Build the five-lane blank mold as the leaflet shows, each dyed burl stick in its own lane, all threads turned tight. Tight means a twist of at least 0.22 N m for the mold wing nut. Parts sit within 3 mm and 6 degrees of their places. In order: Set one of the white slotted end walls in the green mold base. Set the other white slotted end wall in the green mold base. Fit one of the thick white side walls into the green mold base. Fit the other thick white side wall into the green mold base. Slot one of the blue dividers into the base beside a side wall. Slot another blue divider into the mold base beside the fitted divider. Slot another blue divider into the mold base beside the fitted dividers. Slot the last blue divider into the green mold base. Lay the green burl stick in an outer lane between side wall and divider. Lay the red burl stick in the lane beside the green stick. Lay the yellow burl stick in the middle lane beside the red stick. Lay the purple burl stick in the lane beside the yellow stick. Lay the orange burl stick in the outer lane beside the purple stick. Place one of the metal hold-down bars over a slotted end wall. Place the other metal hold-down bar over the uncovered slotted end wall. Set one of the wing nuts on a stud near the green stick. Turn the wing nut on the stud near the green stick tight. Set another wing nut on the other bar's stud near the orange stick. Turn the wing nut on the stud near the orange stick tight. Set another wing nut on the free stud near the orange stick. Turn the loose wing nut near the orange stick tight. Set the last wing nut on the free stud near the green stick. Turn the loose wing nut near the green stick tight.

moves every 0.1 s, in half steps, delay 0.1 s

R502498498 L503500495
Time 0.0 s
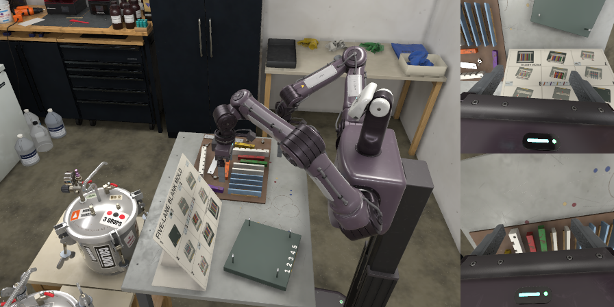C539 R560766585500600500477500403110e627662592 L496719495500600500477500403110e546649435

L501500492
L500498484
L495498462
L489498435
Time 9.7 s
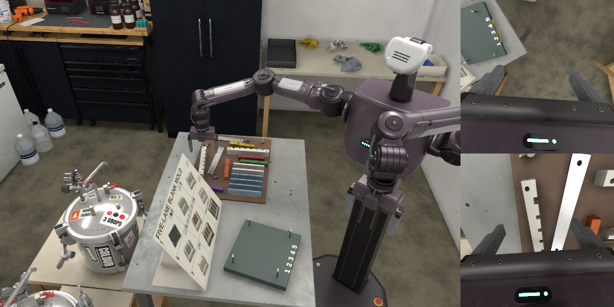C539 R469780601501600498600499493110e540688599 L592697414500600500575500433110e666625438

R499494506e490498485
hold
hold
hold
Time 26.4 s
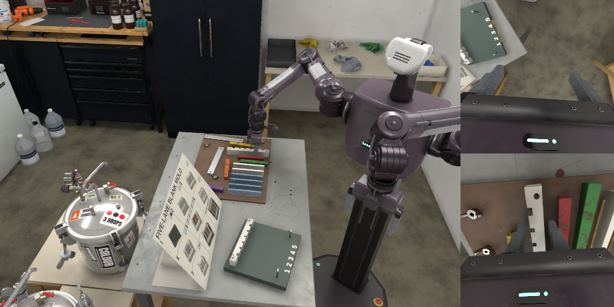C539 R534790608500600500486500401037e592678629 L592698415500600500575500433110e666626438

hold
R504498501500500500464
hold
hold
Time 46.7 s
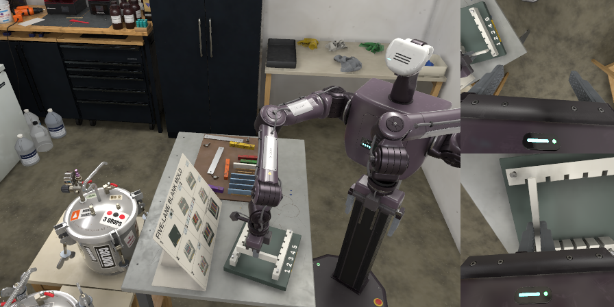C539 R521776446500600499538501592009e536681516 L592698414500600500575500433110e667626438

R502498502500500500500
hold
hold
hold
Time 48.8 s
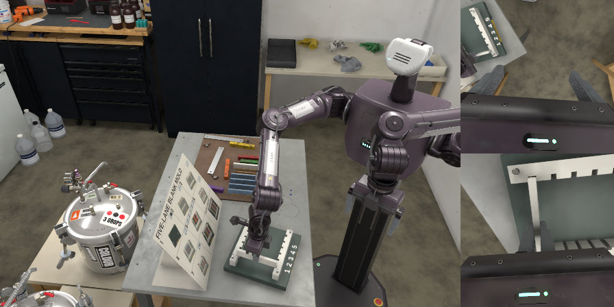C539 R521779445500600499538501592009e537683514 L592698414500600500575500433110e666626438

R502510502
R502510502
R503508504
R505508503
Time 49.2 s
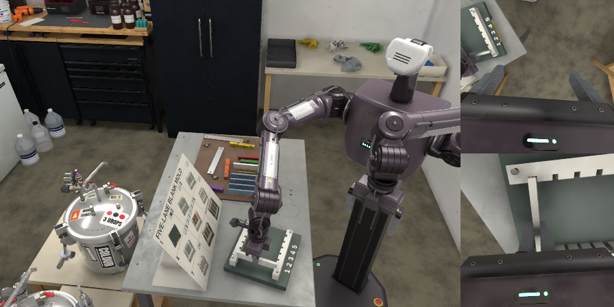C539 R521781445500600499538501592009e538685513 L592698414500600500575500433110e666626438

R505508503
R503508504
R503508504
R502510502
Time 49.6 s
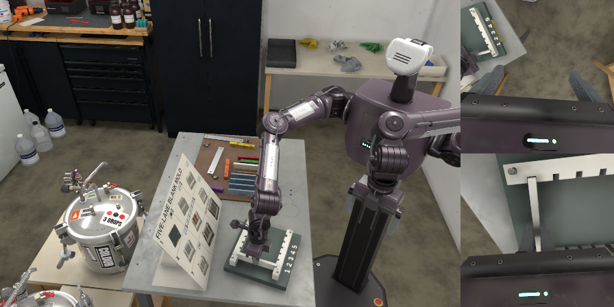C539 R521784445500600499538501592009e538686513 L592698414500600500575500433110e666626438

R502510502
hold
R503500504
hold
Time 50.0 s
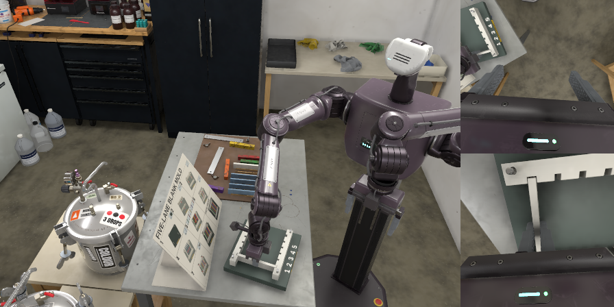C539 R521786445500600499538501592009e538687513 L592698414500600500575500433110e666626438

hold
R503498504500500500511
hold
hold
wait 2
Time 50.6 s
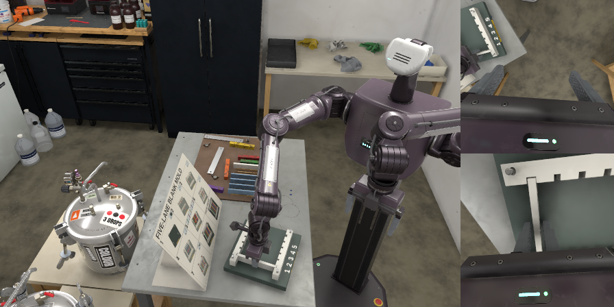C539 R521786445500600499538501592020e538687513 L592698414500600500575500433110e666626438

R502498502
hold
R503494504
R503488504
R502478502
R504472501
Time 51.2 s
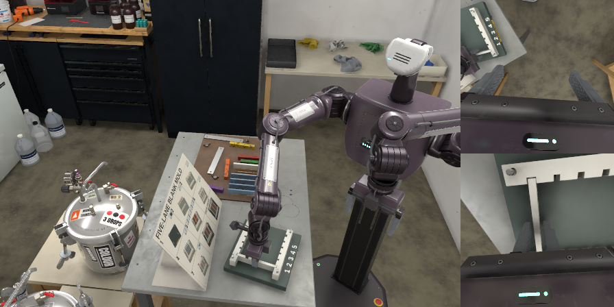C539 R521784445500600499538501592020e538687513 L592698414500600500575500433110e666626438

R505474503
R503480506502500500503
R502488514
R502492526
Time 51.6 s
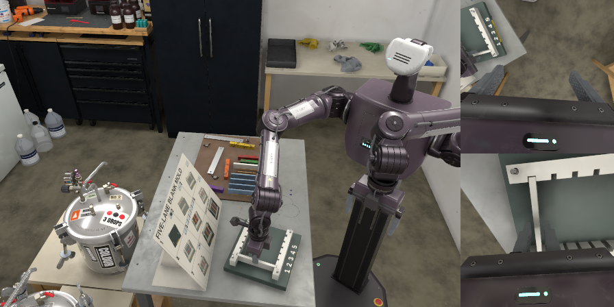C539 R522779445500600500538500592020e538684514 L592698414500600500575500433110e666626438

R502486554500498500500
R502478581500496500500e464476572
R502478611500494500500
R503480631500494500500
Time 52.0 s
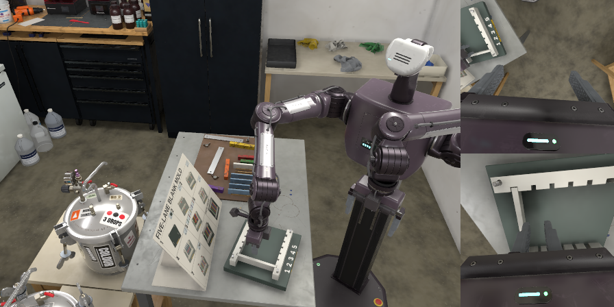C539 R522777456500600500537500593023e532681525 L592698414500600500575500433110e667626438

R503488643500492500500
R503496649500492500500
R503500649502494500500
R503498647502494500500
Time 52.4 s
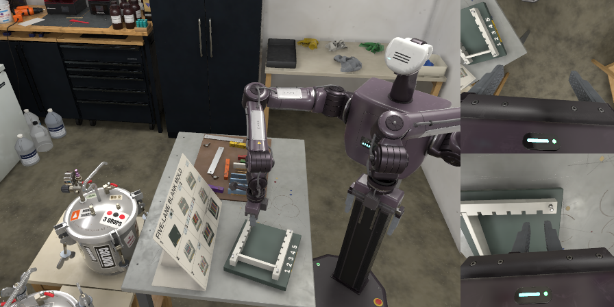C539 R522774487499600499532501595023e526679556 L592697415500600500575500433110e666626438

R505504649502494500500
R505512649500492500500
R503518649500492500500
R505522649502494500500
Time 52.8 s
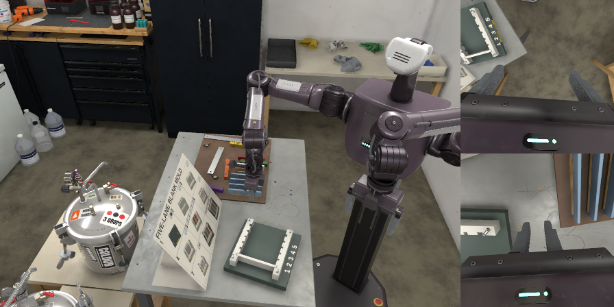C539 R522775520499600499526501596023e534683589 L592698414500600500575500433110e666626437

R505518647502494500500
R505512647500494500500e603508596
R505506643500494500500e598478577
R503500635502494500500e584458552 Le494502501
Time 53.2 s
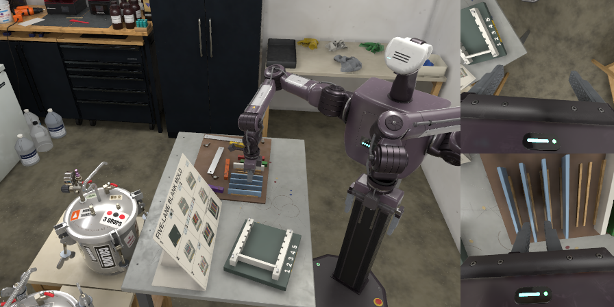C539 R523780552500600499522501598023e556689615 L592698415500600500575500433110e666626437

R502496611502494500500e568464537
R502498585
R502500554500496500500
R502500530
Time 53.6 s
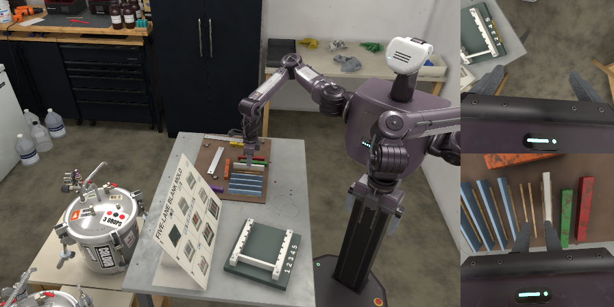C539 R523780578500600500518500598023e573682624 L592697415500600500575500433110e666626437

R502498514
hold
hold
hold
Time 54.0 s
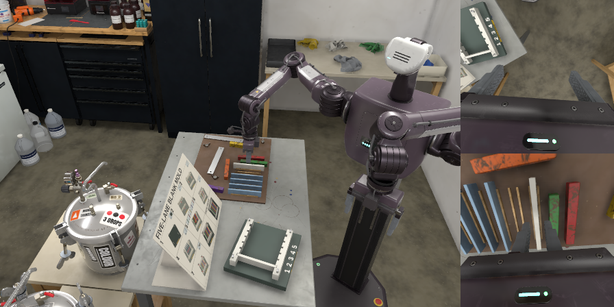C539 R523780582500600500516500599023e575681625 L592698414500600500575500433110e666626437

hold
R504498497
hold
R504498497
hold
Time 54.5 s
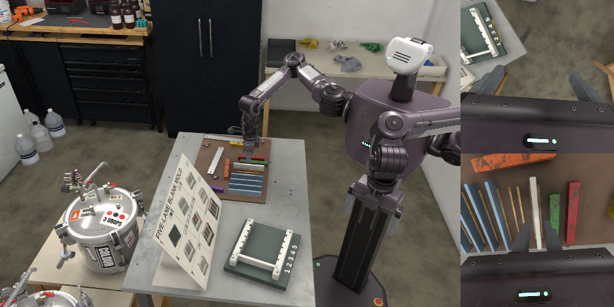C539 R523780581500600500516500599023e575681625 L592698415500600500575500433110e666626437

hold
R502502500
R502508500
R504520501
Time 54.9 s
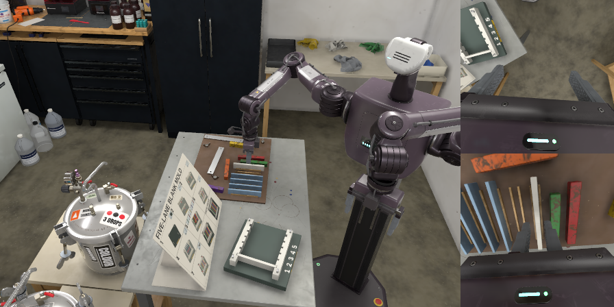C539 R523780581500600500516500599023e575681625 L592698415500600500575500433110e666626437

R504532501
R502536500500500502500
R502536500
R504524501e489512496
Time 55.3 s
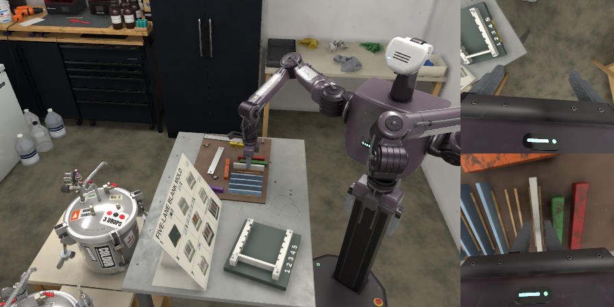C539 R523788581500600500516500599023e572681624 L592698415500600500575500433110e666626437

R504512501e489510496
hold
hold
hold
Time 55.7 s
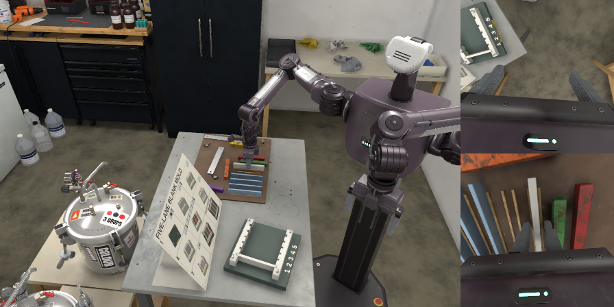C539 R523791581500600500516500599023e571682624 L592698415500600500575500433110e666625437

R502498500500500500477
hold
hold
hold
hold
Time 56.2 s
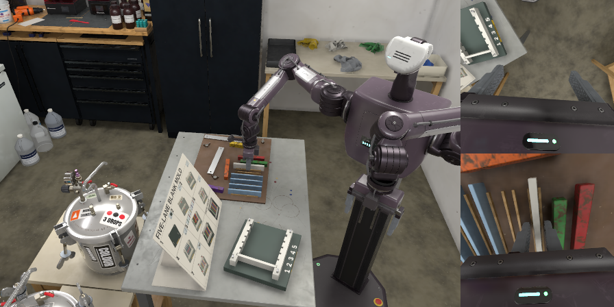C539 R523791581500600500516500599018e570682623 L592698415500600500575500433110e666626437

hold
hold
hold
R504490499
R504482499
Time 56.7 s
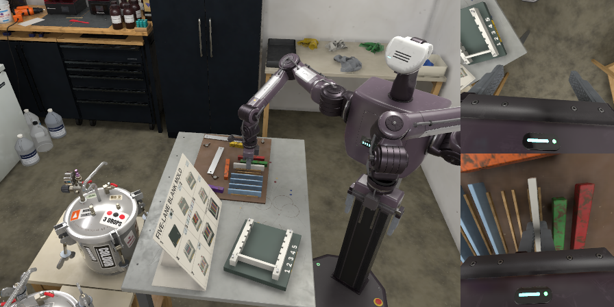C539 R523791581500600500516500599009e571682623 L592698415500600500575500433110e666626437

R504470501
R504460501
R504462501
R502472498
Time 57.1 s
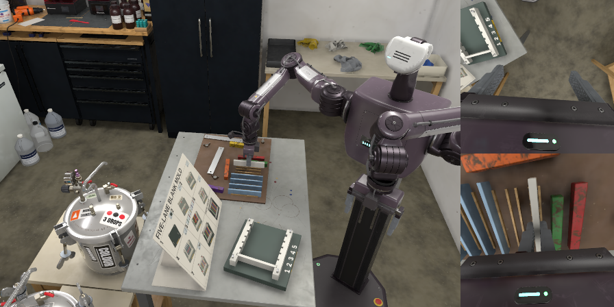C539 R523785581500600500516500599009e573681625 L592698415500600500575500433110e666626437

R501486492
R503494481500502500500
R504498455500504500500e472512490
R505498426500506500500e453518481
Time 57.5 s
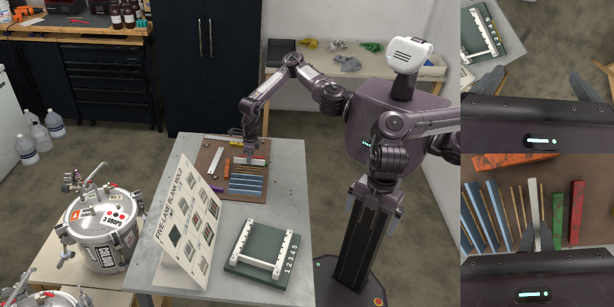C539 R523781579500600500517500599009e573681624 L592698415500600500575500433110e666626437

R507496398500506500500e430520464
R510492371500508500500
R513486355500508500500
R516478348500508500500
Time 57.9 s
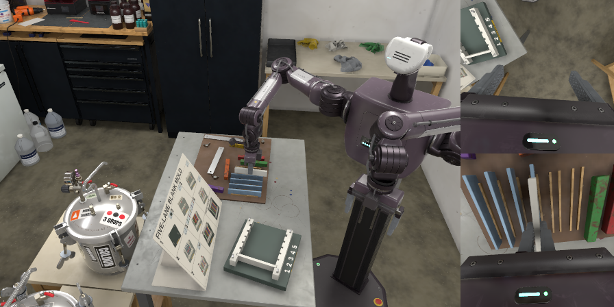C539 R524781557500600500522500598009e558685617 L592698415500600500575500433110e666626437

R520472347500510500500
R522468347500510500500
R526470347498510500500
R528474346498510500500e438484349 Le494502501
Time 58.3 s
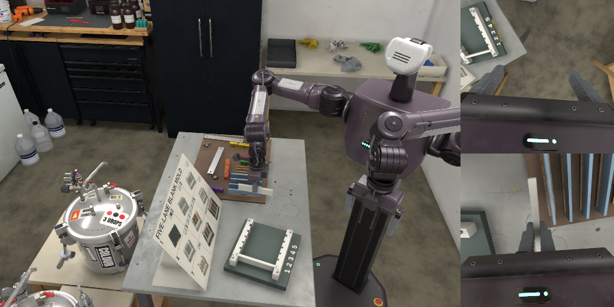C539 R527775523500600501528500596009e536687593 L592698414500600500575500433110e666626437

R529480354500508500500e455460345
R527486367500508502500e476448350
R525494393498508500500e496452373
R521496420498506500500e506462402
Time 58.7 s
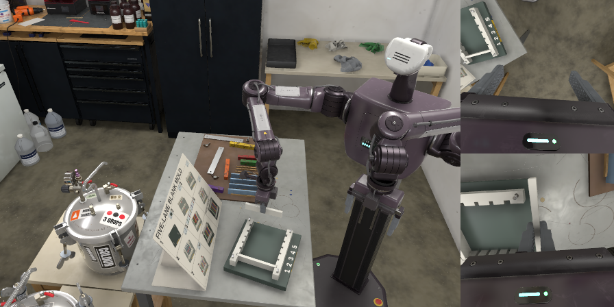C539 R532771491500600501535499594009e526680560 L592698414500600500575500433110e666626438

R515498451e507482436
R509502477
R503510493
R502516500
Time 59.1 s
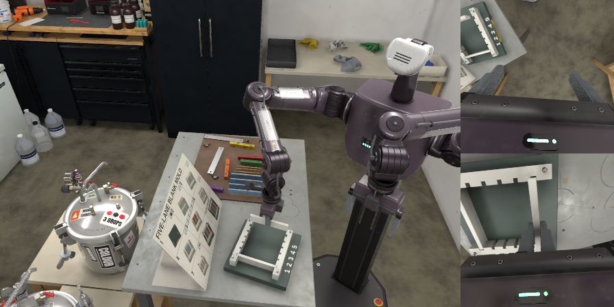C539 R535771478499600500538500593009e527675546 L592698414500600500575500433110e666626438

R502520502500502500500
R502518500
R504510499
R504502499
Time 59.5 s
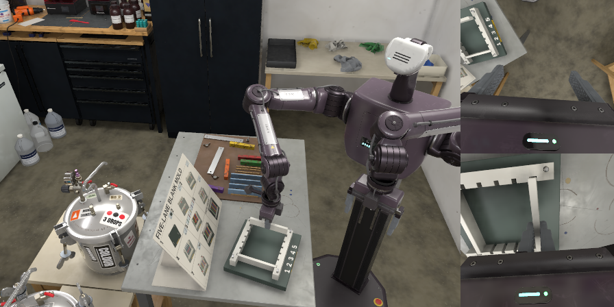C539 R535776478500600500539500592009e526677545 L592698415500600500575500433110e666626438

hold
hold
hold
R502498502
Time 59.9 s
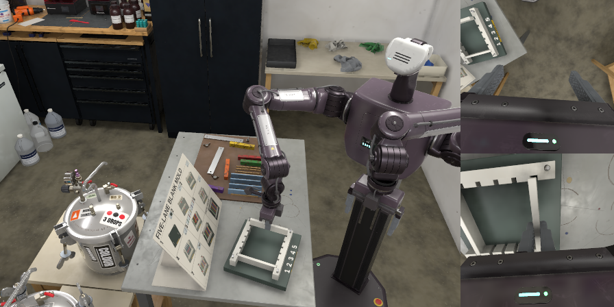C539 R535776478500600500539500592009e526677545 L592698414500600500575500433110e666626438

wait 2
R502500502
hold
R503502504
R503502504500498500500
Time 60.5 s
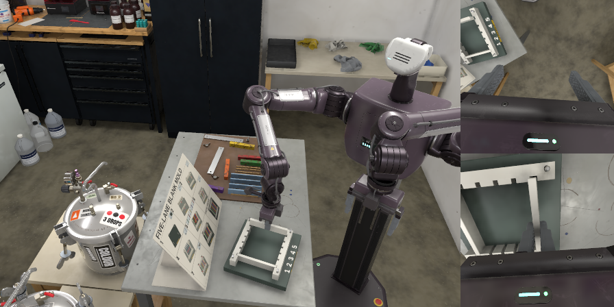C539 R535777478500600500539500592009e526678545 L592698414500600500575500433110e666626438

R502504502
R502506500
R504508501
R504510501
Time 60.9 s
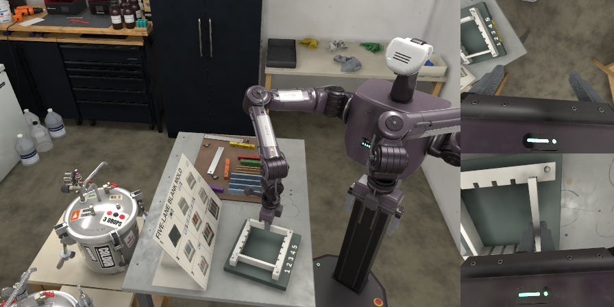C539 R535778478500600500538500593009e526678545 L592698414500600500575500433110e666626438

R504510501
R502510502
R502508500
R502508500
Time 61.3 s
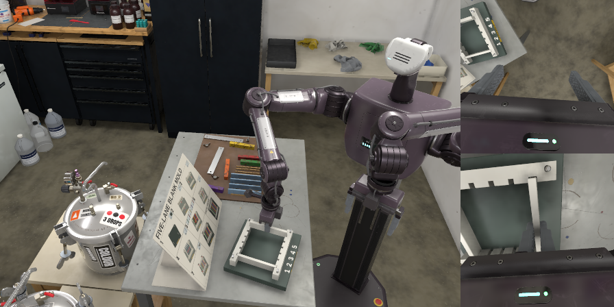C539 R535781478500600500538500593009e526680545 L592698414500600500575500433110e666626438

R502508502
R504510501
R504510501
R502508502
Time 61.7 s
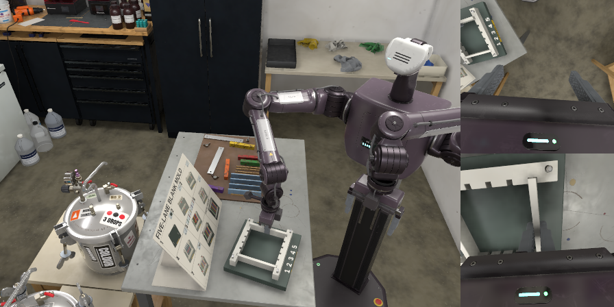C539 R535783478500600500538500593009e526681544 L592698414500600500575500433110e666626438

R502508500
R504508499
R504506501
R502502502
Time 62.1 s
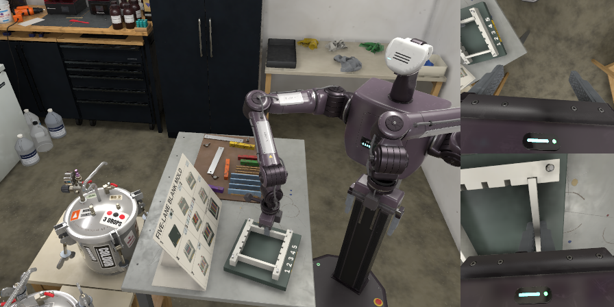C539 R535785478500600500538500593009e526682543 L592698414500600500575500433110e666626438

hold
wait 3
R502498502500500500511
hold
hold
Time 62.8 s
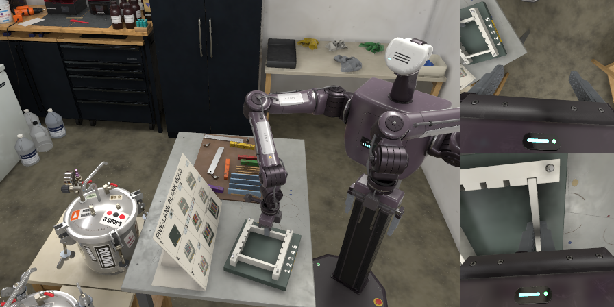C539 R535786478500600500538500593009e526682543 L592698414500600500575500433110e666626438

hold
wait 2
R504496501
R504490501
R502480500
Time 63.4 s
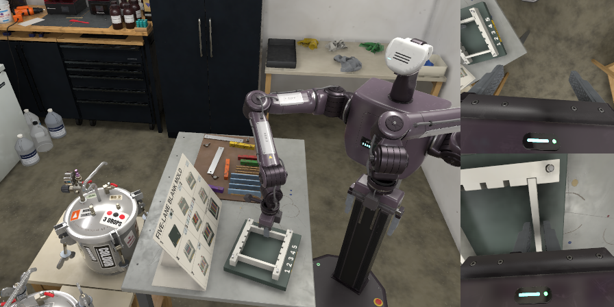C539 R535786478500600500538500593020e526682543 L592698414500600500575500433110e666626438

R502472500
R502472502
R502478502
R501486508
